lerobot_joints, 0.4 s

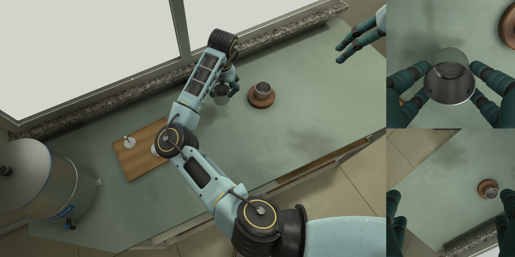R joints 131 -12 -101 32 129 -113 -42, 475 38 421, 0 0 -100, 0 100 0, 112, tips 19 -66 131, 19 66 131, -19 66 131, -19 -66 131. L joints 66 56 -50 82 -107 107 -61, 522 383 144, -1 0 -100, 17 -98 -1, 44, tips 19 29 131, 19 -31 131, -19 -32 131, -19 29 131. Torso joints 652. Base. Camera 22 300 864, 41 19 -89, 22 -97 -10
{"right_j1.pos": 130.7, "right_j2.pos": -12.0, "right_j3.pos": -101.2, "right_j4.pos": 31.9, "right_j5.pos": 128.6, "right_j6.pos": -113.1, "right_j7.pos": -41.9, "right_grip.pos": 100, "right_thumb_x.pos": 18.6, "right_thumb_y.pos": -65.9, "right_thumb_z.pos": 131.2, "right_index_x.pos": 18.6, "right_index_y.pos": 65.7, "right_index_z.pos": 131.2, "right_middle_x.pos": -18.6, "right_middle_y.pos": 65.7, "right_middle_z.pos": 131.2, "right_ring_x.pos": -18.6, "right_ring_y.pos": -65.7, "right_ring_z.pos": 131.2, "left_j1.pos": 65.7, "left_j2.pos": 55.9, "left_j3.pos": -50.0, "left_j4.pos": 82.3, "left_j5.pos": -106.8, "left_j6.pos": 107.2, "left_j7.pos": -60.8, "left_grip.pos": 40, "left_thumb_x.pos": 18.9, "left_thumb_y.pos": 29.4, "left_thumb_z.pos": 130.9, "left_index_x.pos": 18.6, "left_index_y.pos": -31.3, "left_index_z.pos": 130.9, "left_middle_x.pos": -18.6, "left_middle_y.pos": -31.8, "left_middle_z.pos": 130.7, "left_ring_x.pos": -18.6, "left_ring_y.pos": 29.2, "left_ring_z.pos": 131.1, "t1.pos": 651.7, "forward.pos": 0.0, "left.pos": 0.0, "turn_left.pos": 0.0}

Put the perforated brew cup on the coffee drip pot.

{"right_j1.pos": 130.8, "right_j2.pos": -12.0, "right_j3.pos": -101.1, "right_j4.pos": 31.8, "right_j5.pos": 128.6, "right_j6.pos": -113.2, "right_j7.pos": -41.9, "right_grip.pos": 100, "right_thumb_x.pos": 18.6, "right_thumb_y.pos": -65.8, "right_thumb_z.pos": 131.2, "right_index_x.pos": 18.6, "right_index_y.pos": 65.7, "right_index_z.pos": 131.2, "right_middle_x.pos": -18.6, "right_middle_y.pos": 65.7, "right_middle_z.pos": 131.2, "right_ring_x.pos": -18.6, "right_ring_y.pos": -65.7, "right_ring_z.pos": 131.2, "left_j1.pos": 77.2, "left_j2.pos": 36.2, "left_j3.pos": -59.0, "left_j4.pos": 67.3, "left_j5.pos": -109.5, "left_j6.pos": 106.9, "left_j7.pos": -54.7, "left_grip.pos": 27, "left_thumb_x.pos": 18.8, "left_thumb_y.pos": 24.7, "left_thumb_z.pos": 130.1, "left_index_x.pos": 18.6, "left_index_y.pos": -22.5, "left_index_z.pos": 129.4, "left_middle_x.pos": -18.6, "left_middle_y.pos": -23.5, "left_middle_z.pos": 129.6, "left_ring_x.pos": -18.6, "left_ring_y.pos": 20.7, "left_ring_z.pos": 129.3, "t1.pos": 651.5, "forward.pos": 0.0, "left.pos": -0.1, "turn_left.pos": 0.0}
